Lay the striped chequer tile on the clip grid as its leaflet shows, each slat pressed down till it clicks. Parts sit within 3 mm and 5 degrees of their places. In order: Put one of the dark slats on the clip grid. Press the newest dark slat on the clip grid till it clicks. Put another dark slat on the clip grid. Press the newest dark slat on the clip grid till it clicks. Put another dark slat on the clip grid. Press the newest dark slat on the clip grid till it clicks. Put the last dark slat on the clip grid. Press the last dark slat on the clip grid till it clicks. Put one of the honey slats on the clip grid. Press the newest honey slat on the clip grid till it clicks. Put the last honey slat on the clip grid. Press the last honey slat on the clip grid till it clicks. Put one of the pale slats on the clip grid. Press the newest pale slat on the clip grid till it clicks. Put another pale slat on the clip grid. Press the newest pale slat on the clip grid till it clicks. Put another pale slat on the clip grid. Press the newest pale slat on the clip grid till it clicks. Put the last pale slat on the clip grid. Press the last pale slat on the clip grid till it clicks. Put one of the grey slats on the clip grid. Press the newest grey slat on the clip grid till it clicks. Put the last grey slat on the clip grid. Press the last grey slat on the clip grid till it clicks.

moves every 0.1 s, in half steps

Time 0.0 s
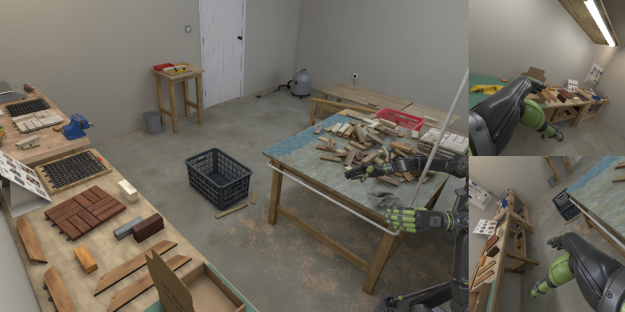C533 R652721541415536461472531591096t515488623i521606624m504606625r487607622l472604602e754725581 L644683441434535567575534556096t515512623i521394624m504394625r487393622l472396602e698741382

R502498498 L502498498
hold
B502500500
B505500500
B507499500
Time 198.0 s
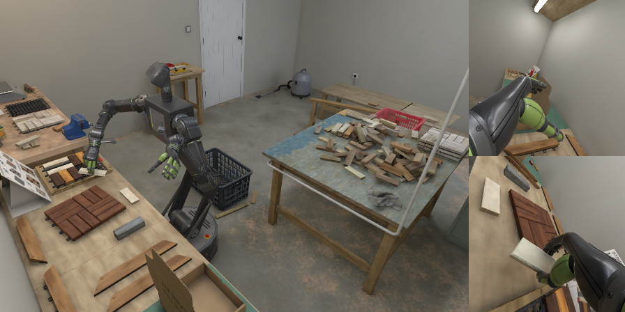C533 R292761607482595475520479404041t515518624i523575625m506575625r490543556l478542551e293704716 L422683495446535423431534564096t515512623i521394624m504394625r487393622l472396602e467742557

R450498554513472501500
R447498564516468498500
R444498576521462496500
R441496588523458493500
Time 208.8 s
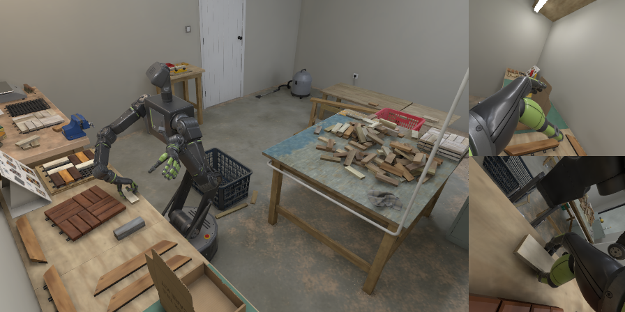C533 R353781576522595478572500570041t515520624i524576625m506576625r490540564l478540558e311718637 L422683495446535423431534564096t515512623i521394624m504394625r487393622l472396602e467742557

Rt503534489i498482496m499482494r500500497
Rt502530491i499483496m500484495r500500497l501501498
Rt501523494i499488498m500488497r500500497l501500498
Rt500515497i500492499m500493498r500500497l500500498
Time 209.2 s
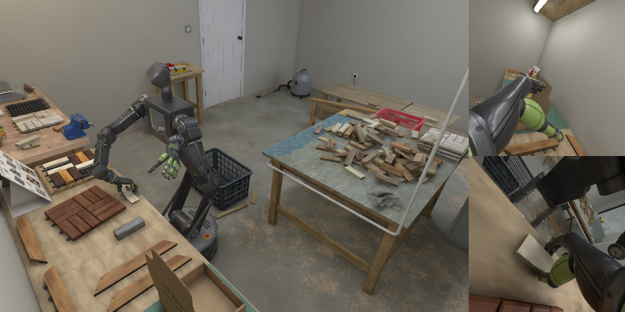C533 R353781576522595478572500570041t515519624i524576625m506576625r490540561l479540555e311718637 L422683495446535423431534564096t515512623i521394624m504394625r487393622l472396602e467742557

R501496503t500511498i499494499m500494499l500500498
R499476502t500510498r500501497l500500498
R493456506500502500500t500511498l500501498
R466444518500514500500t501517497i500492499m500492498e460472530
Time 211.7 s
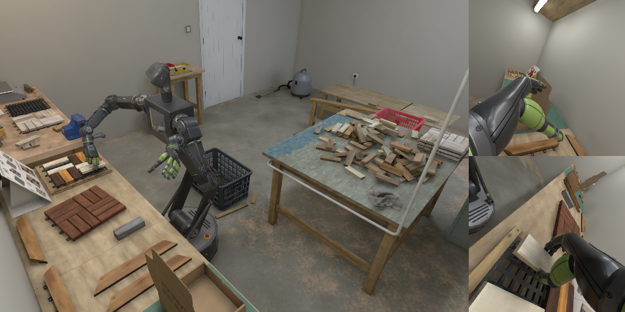C533 R281770630478595478569500428041t515519624i524575625m506575625r490543556l478542551e295700723 L422683495446535423431534564096t515512623i521394624m504394625r487393622l472396602e467742557

R503498499
hold
hold
hold
R504506502496502489500
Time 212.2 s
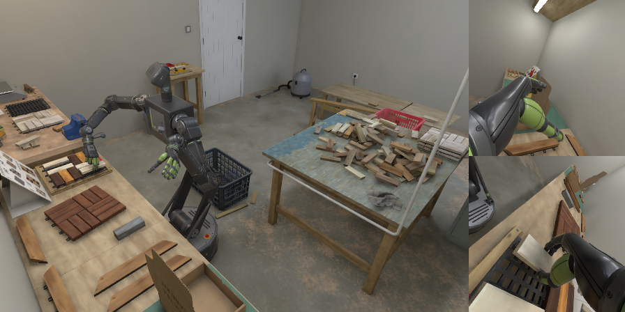C533 R281770629478595478569500428041t515519624i524575625m506575625r490543556l478542551e295700723 L422683495446535423431534564096t515512623i521394624m504394625r487393622l472396602e467742557

R505514504492504479500
R503516503492502479500
R499514502492500488500
R497510501
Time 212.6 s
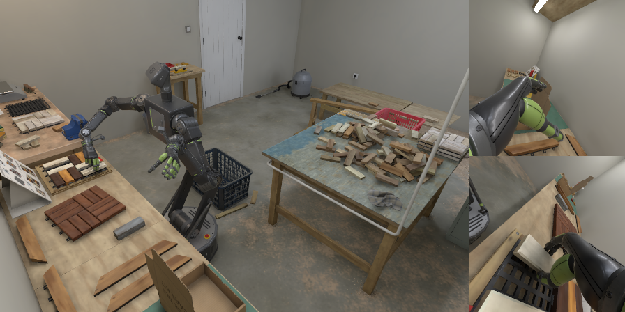C533 R282773630490596473567487427041t515519624i524575625m506575625r490543556l478542551e296703722 L422683495446535423431534564096t515512623i521394624m504394625r487393622l472396602e467742557

R498504499497500501500
R501504498496500505500
R500504500492502508500
R499502506495502506500
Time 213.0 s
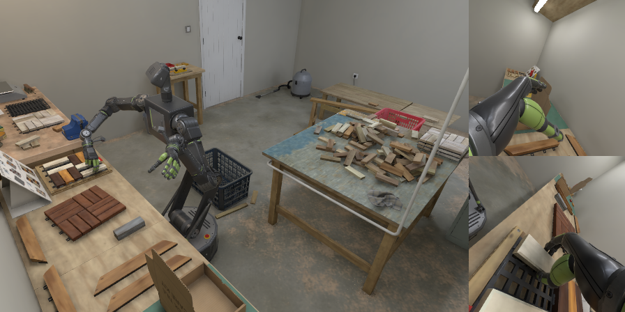C533 R282775629487595470567486427041t515519624i524575625m506575625r490543556l478542551e296704723 L422683495446535423431534564096t515512623i521394624m504394625r487393622l472396602e467742557

R499500508500500504500
R502500505506500507500
R504500502509500509500t501517497i499492499m500492498
Rt500506499i500497499m500497499
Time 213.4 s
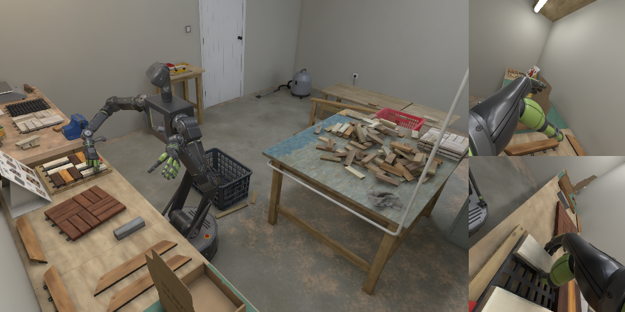C533 R281775630483595473568492427042t515519624i524576625m506576625r490543556l478542551e296703723 L422683495446535423431534564096t515512623i521394624m504394625r487393622l472396602e467742557

R502498501t500499500i500501500m500501500
Rt500497500i500503500m500503500
Rt500495500i500504500m500504500
Rt500493500i500506500m500506500r500498504l501498502
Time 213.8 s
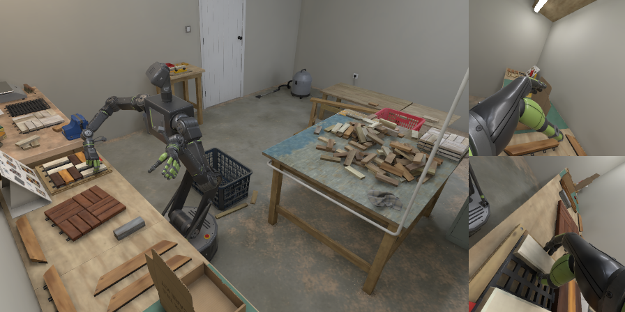C533 R281776630482595474568493427048t515515624i524579625m507579625r490543556l478542551e296703723 L422683495446535423431534564096t515512623i521394624m504394625r487393622l472396602e467742557

Rt500496500i500503500m500503500r500499503l501497503
Rr500498506l500499504
R502496501r500499504l500499503
R502482501r500500504
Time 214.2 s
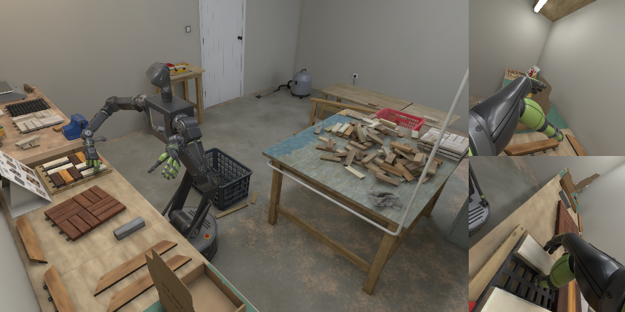C533 R281775630482595474568492427056t515511624i524582625m507582625r490541562l478539555e296703723 L422683495446535423431534564096t515512623i521394624m504394625r487393622l472396602e467742557

R501468503r500500502l500500502
R501468503502498496500r500500502
R503474499502498490500r500500502l501500502
R511480485502496486500r500500502l501500502
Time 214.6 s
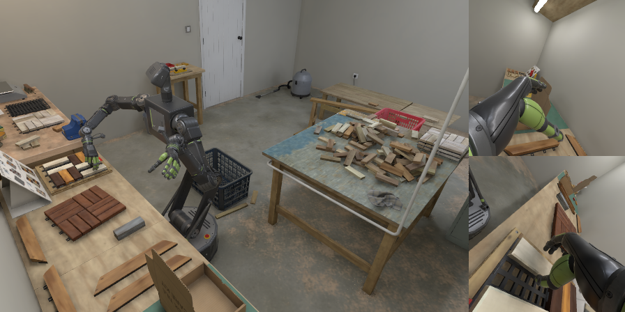C533 R281770630485596475568491427056t515511624i524582625m507582625r490541565l478539557e296701724 L422683495446535423431534564096t515512623i521394624m504394625r487393622l472396602e467742557

R522486475504494482500r500499501
R526494470504496482500r500499501l500500501
R526496472503496484500l500500501
R516498483502498490500
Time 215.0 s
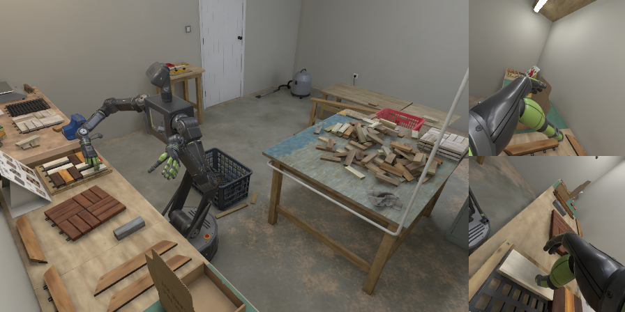C533 R287768624499597477569484430056t515511624i524582625m507582625r490540566l479539559e294704718 L422683495446535423431534564096t515512623i521394624m504394625r487393622l472396602e467742557

hold
R504498502
hold
R502500501
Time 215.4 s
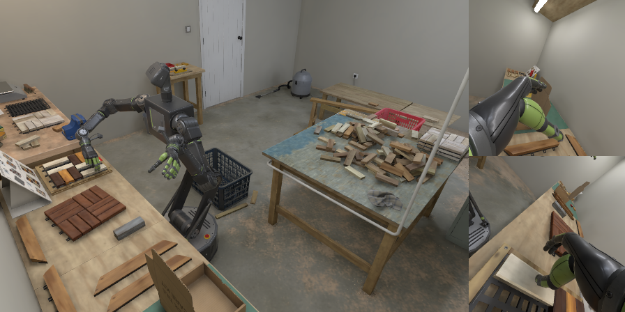C533 R288768623500597477569483429056t515511624i524582625m507582625r490540566l479539560e293704717 L422683495446535423431534564096t515512623i521394624m504394625r487393622l472396602e467742557

R500514500
R500526500
R499522502
R501520503
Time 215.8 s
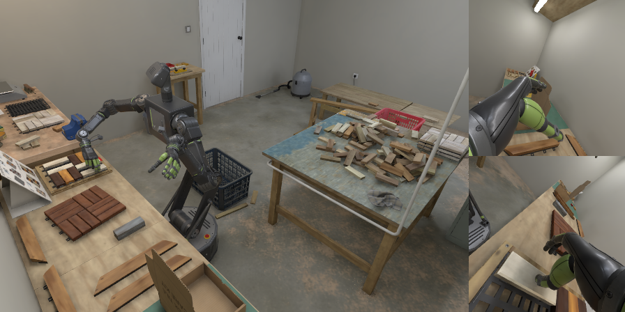C533 R287770623500597477569484429055t515512624i524582625m507582625r490540566l479539560e293705716 L422683495446535423431534564096t515512623i521394624m504394625r487393622l472396602e467742557

R502524501
R502526501499498497500
R501526503
R501528503
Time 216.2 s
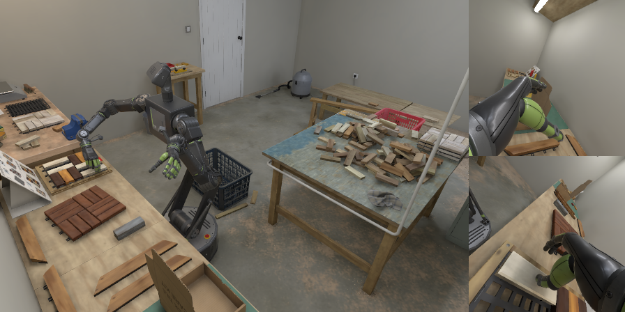C533 R287771623499597478569485429055t515512624i524582625m507582625r490540566l479539560e293706716 L423683495446535423431534564096t515512623i521394624m504394625r487393622l472396602e467742557

R502530501
hold
R502530501t501498501
hold
Rt501498502
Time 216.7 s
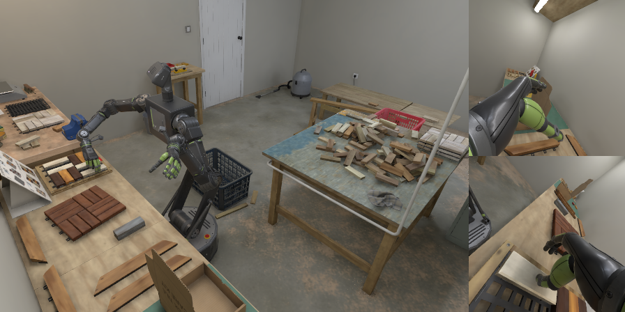C533 R287771624498598478569485429054t514513624i524582625m507582625r490540566l479539560e293706716 L423683495446535423431534564096t515512623i521394624m504394625r487393622l472396602e467742557

hold
R502524501t501495501i500502500m500502500
R502488501497498497500t501494501
R505444498498500499500t502493501
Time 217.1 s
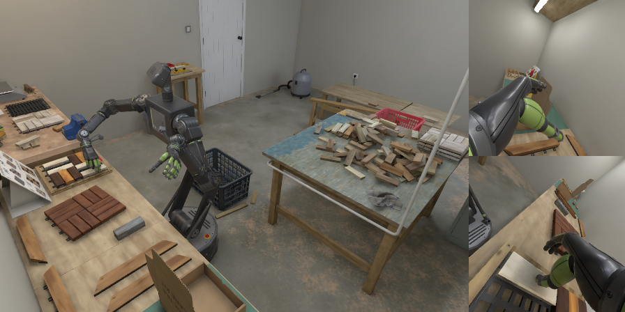C533 R288770624498598479569486429059t515510625i524583625m507584625r490540566l479539560e293705716 L423683495446535423431534564096t515512623i521394624m504394625r487393622l472396602e467742557

R519410478494500504500t501497500
R543406458493500506500t500501499
R565424433496500505500t499503499e483486464
R577442412500500504500e475492434
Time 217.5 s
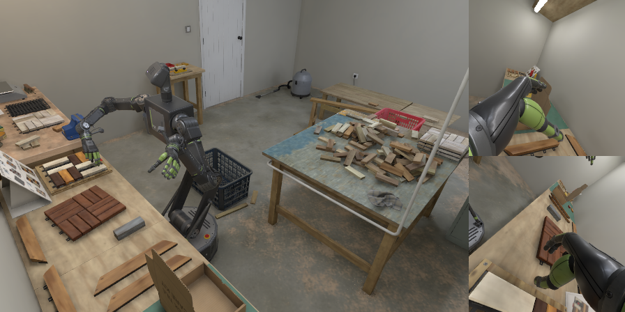C533 R295752615495597476570486429061t515508625i524584625m507584625r490540566l479539560e291701714 L422683495446535423431534564096t515512623i521394624m504394625r487393622l472396602e467742557

R580456398506498501500e471496404
R580464398513498495500
R575468404517500492500
R568472416514500493500
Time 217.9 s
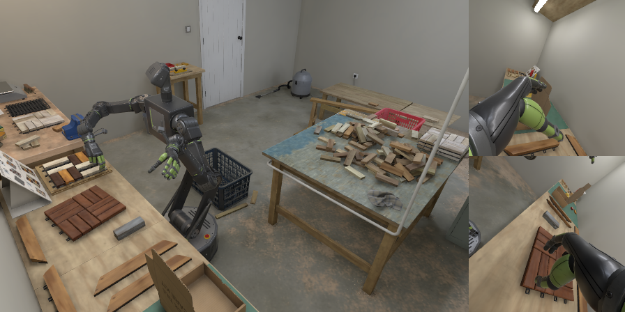C533 R312745593497599485570491429060t515509624i524584625m507584625r490540566l479539560e286700690 L422683495446535423431534564096t515512623i521394624m504394625r487393622l472396602e467742557

R554478438509500495500
R537484462
R518490484e501494478
Re500490491
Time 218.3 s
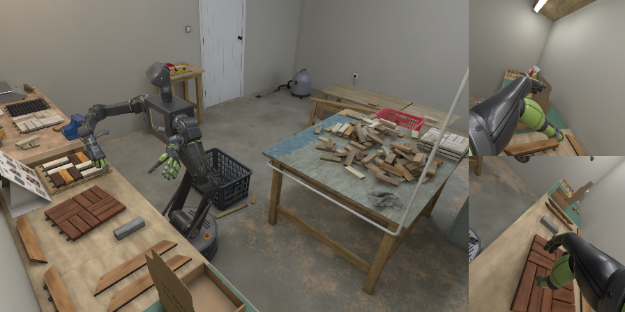C533 R321741583499599489570493429060t515509624i524584625m507584625r490540566l479539560e286699678 L422683495446535423431534564096t515512623i521394624m504394625r487393622l472396602e467742557

hold
R499500502
B500501500
B504507500
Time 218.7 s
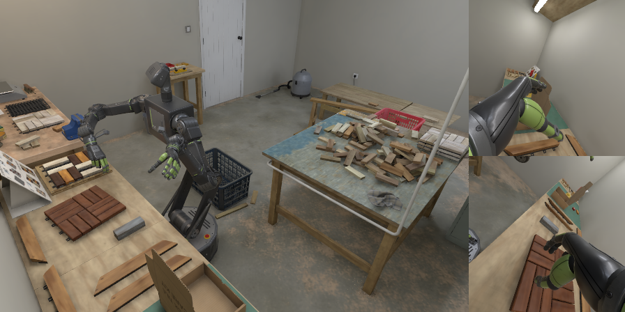C533 R321741583499599489570492429060t515509624i524584625m507584625r490540566l479539560e286698677 L422683495446535423431534564096t515512623i521394624m504394625r487393622l472396602e467742557

B510519500
B517533500
B523543500
B526549500
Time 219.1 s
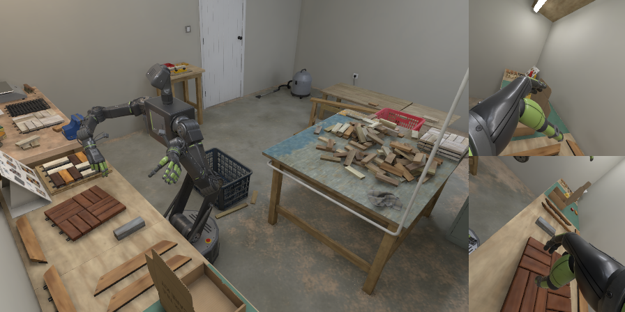C533 R323741574499599488570492429060t515509624i524584625m507584625r490540566l479539560e290698663 L425682486446535423431534564096t515512623i521394624m504394625r487393622l472396602e471742544

B526551500
B525547500
B521539500
B515528500
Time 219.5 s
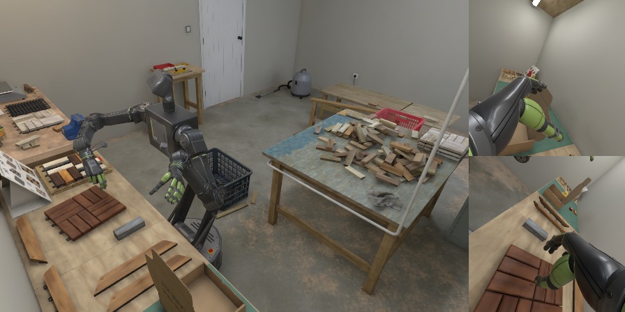C533 R331742546499599489570493429060t515509624i524584625m507584625r490540566l479539560e296698642 L432684458446535423431533564096t515512623i521394624m504394625r487393622l472396602e477742522

B507515500
hold
hold
hold
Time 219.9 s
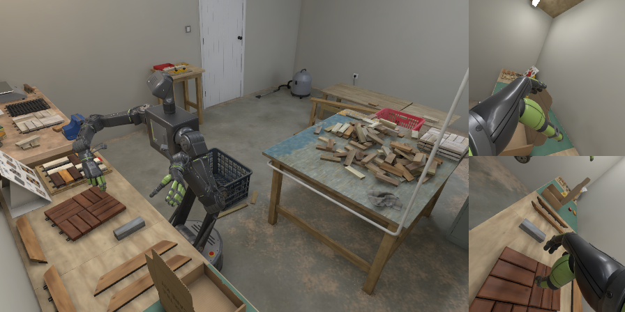C533 R331741544499599488570492429060t515509624i524584625m507584625r490540566l479539560e297698639 L433682456446535423431534564096t515512623i521394624m504394625r487393622l472396602e478741517

hold
hold
hold
hold
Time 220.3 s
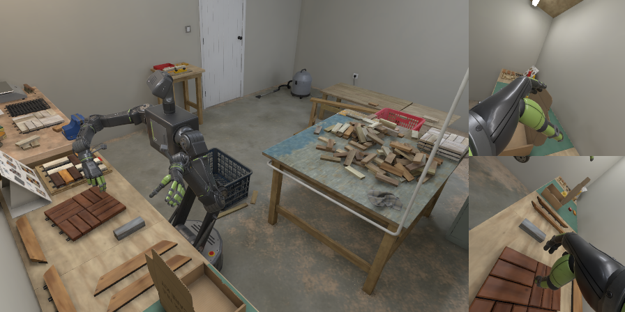C533 R332742543499599489570493429060t515509624i524584625m507584625r490540566l479539560e297698638 L433683455446535423431534564096t515512623i521394624m504394625r487393622l472396602e478742518

hold
hold
R502498501
R514504484
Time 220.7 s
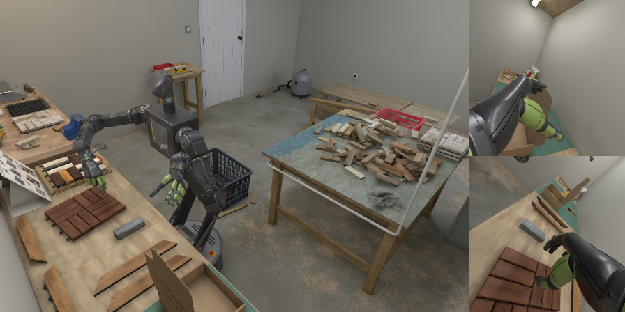C533 R332741543499599489570492429060t515509624i524584625m507584625r490540566l479539560e297698638 L433683455446535423431534564096t515512623i521394624m504394625r487393622l472396602e478742518

R528512467
R549522445495500502500
R563528427488500503500
R573532414487500505500e528520416
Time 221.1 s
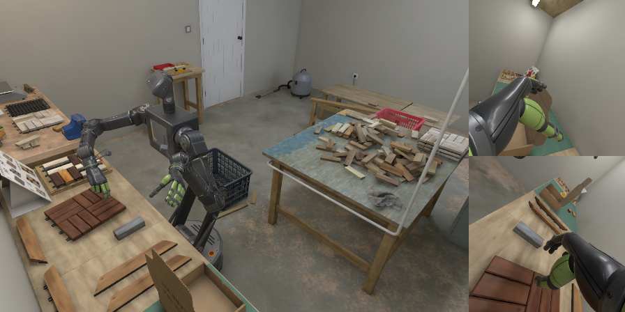C533 R341746532498599485570490429060t515509624i524584625m507584625r490540566l479539560e300701626 L433683455446535423431534564096t515512623i521394624m504394625r487393622l472396602e478742518

R578534408e540514400
R578538403504500500500e557514385
R575546404517500497500e577516377
R563560418524500495500
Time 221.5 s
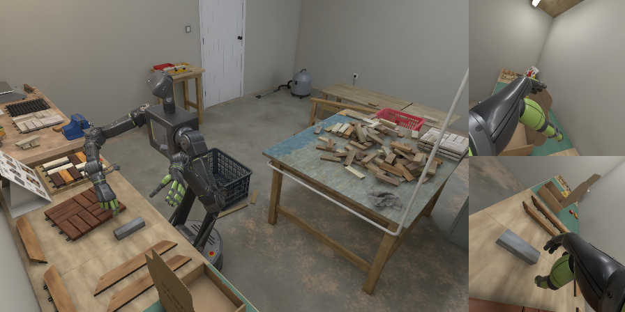C533 R355753513498599486570492429060t515509624i524584625m507584625r490540566l479539560e312704602 L433683455446535423431534564096t515512623i521394624m504394625r487393622l472396602e478742518

R547570440524500495500
R525562469514500498500
R510546493
R498524504
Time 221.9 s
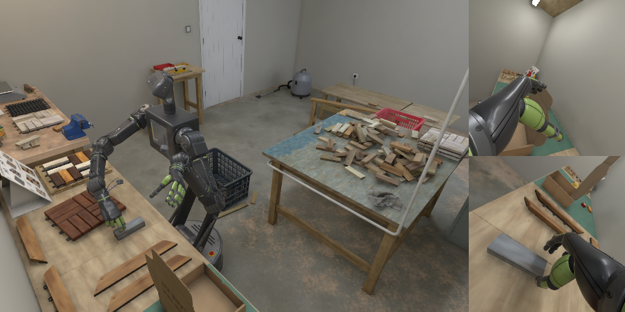C533 R364768502500600501570500429060t515509624i524584625m507584625r490540566l479539560e325710590 L433683455446535423431534564096t515512623i521394624m504394625r487393622l472396602e478741517

hold
R499498502
hold
R505500504
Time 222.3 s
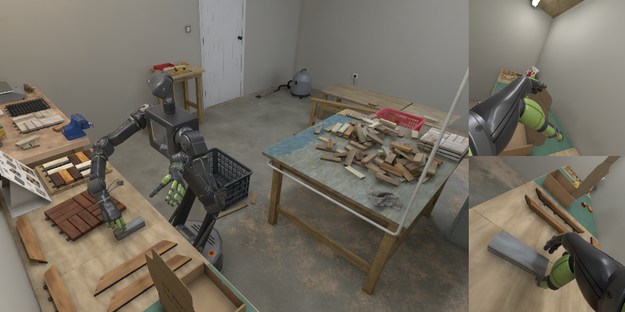C533 R364769503500600500570500429060t515509624i524584625m507584625r490540566l479539560e325711590 L433683455446535423431534564096t515512623i521394624m504394625r487393622l472396602e478742517

R515504515
R527510527t500501500i500499500
R536514533t500505500i500497500m500497500r500500499l500500499
R537518534t500504500m500496500r499500500l501500500e493506510
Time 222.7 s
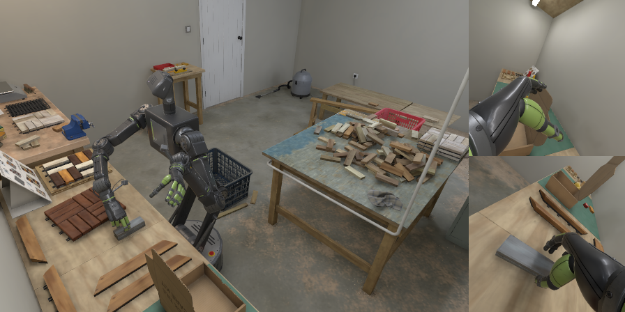C533 R369772507500600500570500429057t515511624i524583625m507583625r490540566l479539559e323712593 L433683455446535423431534564096t515512623i521394624m504394625r487393622l472396602e478742517

R527522527t501510499i499495500m500495499r500500499l500500499e498506505
R514520517t500501500i500499500m500499500r500500501l500500501
R507512510
Rt500496500
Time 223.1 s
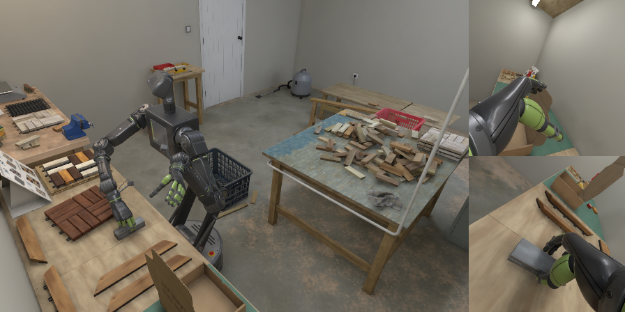C533 R373776511500600500570500429050t515515624i524580625m507580625r490540566l479539560e323714594 L433683455446535423431534564096t515512623i521394624m504394625r487393622l472396602e478742518

Rt500498500
Rt500505500i500495500m500495500r500500499
Rt500505500
Rt500505500i500495500m500495500
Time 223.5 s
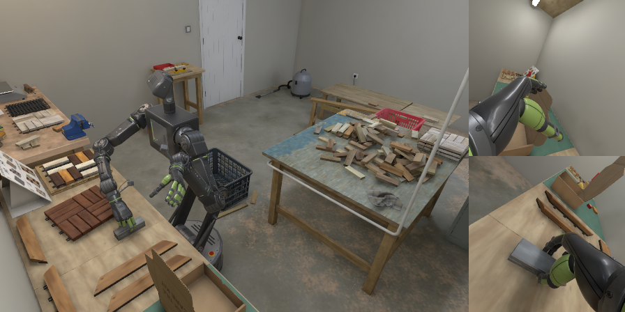C533 R373776511500600500570500429045t515516624i524576625m507576625r490540566l479539560e323714594 L433683455446535423431534564096t515512623i521394624m504394625r487393622l472396602e478742518

Rt499500500i499500500m499500500
Rt501517497i499492499m499493498r500500499l500500498
Rt503533491i498484497m499485495r500500497l501500497
Rt505543483i498478494m500479492
Rt504539486i498479495m500480494r500500497l501501497
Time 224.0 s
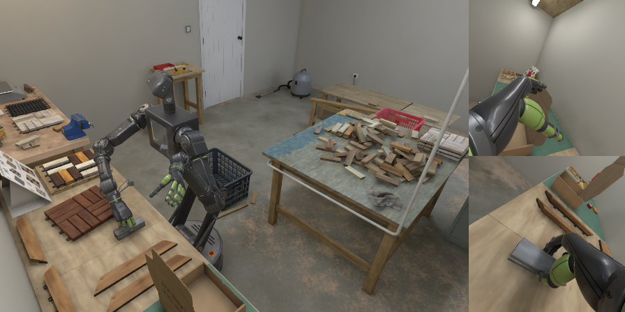C533 R373776511500600500570500429040t515520624i523576625m506576625r490540563l479539557e323714594 L433683455446535423431534564096t515512623i521394624m504394625r487393622l472396602e478742518

Rt503537487r500500497
Rt503534489i499480495m499481494r500500497l500500498
Rt502529492i499484497m499485496r500500497l500500498
Rt501523495i499487498m500488497l500500498
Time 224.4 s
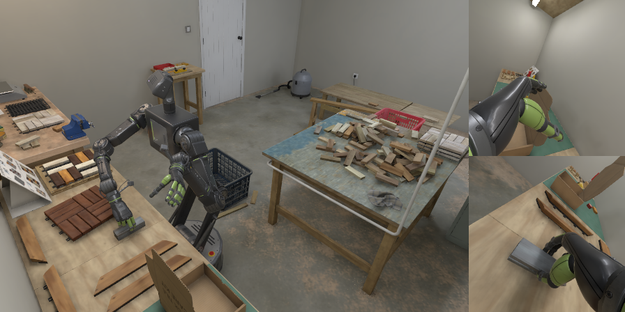C533 R373776511500600500570500429041t515519624i524575625m506576625r490540559l479540554e323714594 L433683455446535423431534564096t515512623i521394624m504394625r487393622l472396602e478742518

Rt501518496i499490498m500490497r500501497l500501498
Rt501515497i499491499m500492498l500501498
R498498504t500514498i499493499l500501498
Rt501517497i499491499m500491498r500501499
Rt501521495i499489498m500490497l500501499
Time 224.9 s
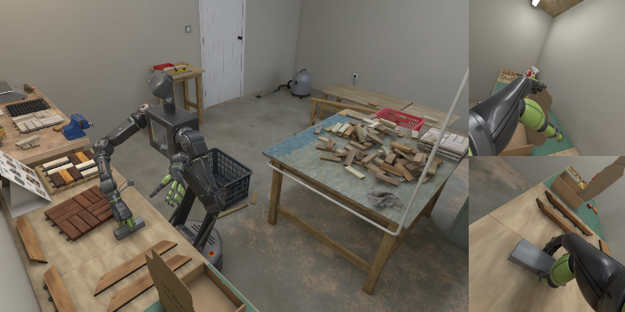C533 R373776511500600500570500429042t515518624i524575626m507575625r490541557l478542551e323714594 L433683455446535423431534564096t515512623i521394624m504394625r487393622l472396602e478742518

Rt501522495m499489497r499502499
hold
R500484504t502523495i499488498
R498460504
R483436508497506501500
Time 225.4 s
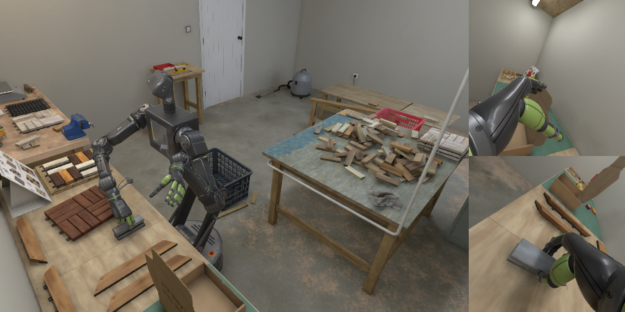C533 R373771511500600500570500429041t515519624i524575626m506575625r490543556l478542551e322712594 L433683455446535423431534564096t515512623i521394624m504394625r487393622l472396602e478742518

R457422523496518505500
R425430537492532508500
R399456549490540509500e434462576
R385482556488544508500
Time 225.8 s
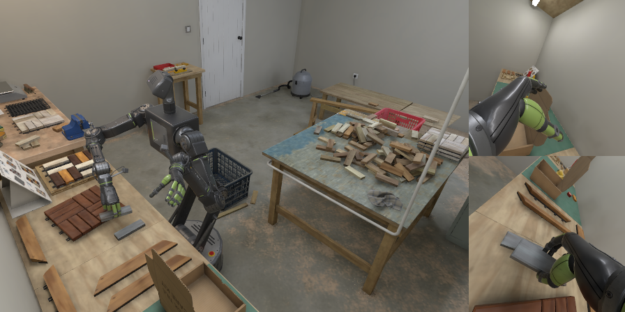C533 R354759519493600494550498414041t515519624i524575626m506575625r490543556l478542551e309703606 L433683455446535423431534564096t515512623i521394624m504394625r487393622l472396602e478742518

R382494559485548509500
R384498560483552508500
R384498560482556505500
R385500563481560504500t501522495i499489498m500489497
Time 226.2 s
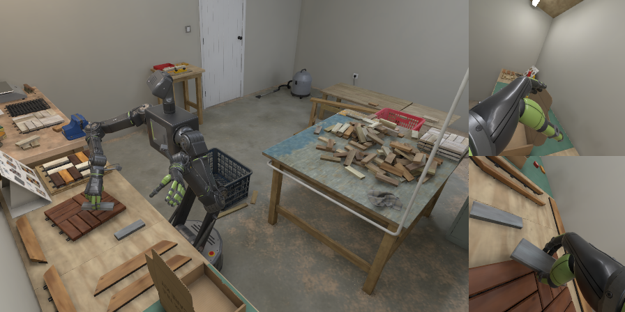C533 R328759531485598486513488402041t515519624i524575626m506575625r490543556l478542551e300706628 L433683455446535423431534564096t515512623i521394624m504394625r487393622l472396602e478742518

R385500567479562504500
R386498570478564501500
R387498572477564497500e507524588
R389498573476566494500e510518581
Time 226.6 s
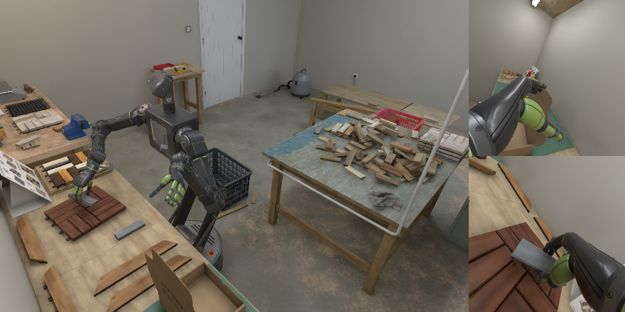C533 R303759545477595479466472410041t515519624i524575626m506575625r490543556l478542551e300712650 L433683455446535423431534564096t515512623i521394624m504394625r487393622l472396602e478742518

R392498577477568492500e513514569
R394500580481568489500e512508558
R395498583482568486500e510502551
R400498587483568484500e509498543
